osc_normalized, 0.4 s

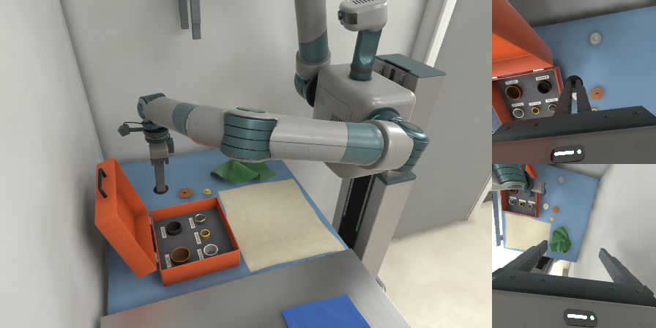R 503 -279 514, 0 0 -100, 9 -100 0, 128. L 670 -40 118, 7 0 -100, 0 -100 0, 11. Base. Camera 673 789 749, -26 -78 -57, -95 31 2

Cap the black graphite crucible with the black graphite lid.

[0.001, 0.006, 0.001, 0.000, 0.000, 0.000, -1.00, -0.068, 0.418, -0.068, 0.000, 0.000, 0.000, 0.86, 0.000, 0.000, 0.000]
